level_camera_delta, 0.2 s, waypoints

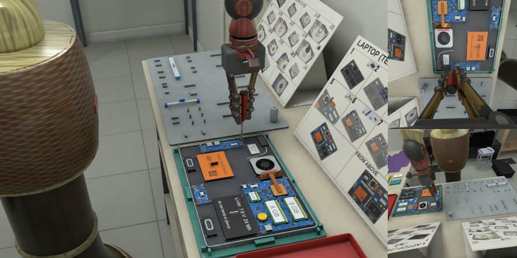R 94 573 908, 0 100 0, -97 0 -22, 16. Camera 1539, -3 56 83, 100 5 0

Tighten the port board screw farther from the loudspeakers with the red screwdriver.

R499505500500501500484
